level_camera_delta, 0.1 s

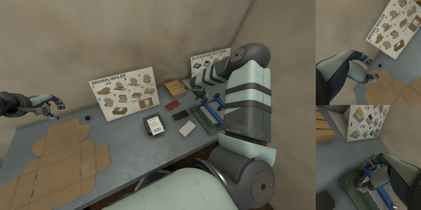R 294 581 485, -1 100 0, 80 0 60, 61, tips 12 1 104, 20 77 105, 5 71 105, -8 33 55. L -390 348 229, 0 100 1, 23 1 -97, 36, tips 12 -15 104, 20 -63 105, 6 -63 105, -8 -34 55. Base. Head -23 53. Camera 696, 0 79 61, 100 0 0

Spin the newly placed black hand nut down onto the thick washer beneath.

R512503513500499501504t501501500i501501500m501509501r500500500 L501500503500500500499t500500500m500500500r500500500 B500500500
